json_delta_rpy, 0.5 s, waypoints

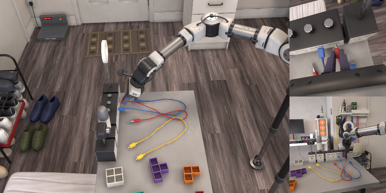R 924 148 849, 48 11 -87, 22 -98 0, 12. Camera 615 1029 1823, 16 -68 -72, -98 -20 -4

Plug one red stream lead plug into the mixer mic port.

{"arm": {"position": {"x": 16.2, "y": 3.7, "z": -0.1}, "rotation": {"roll": 0.3, "pitch": -0.5, "yaw": 0.1}, "grip": 0.00}}
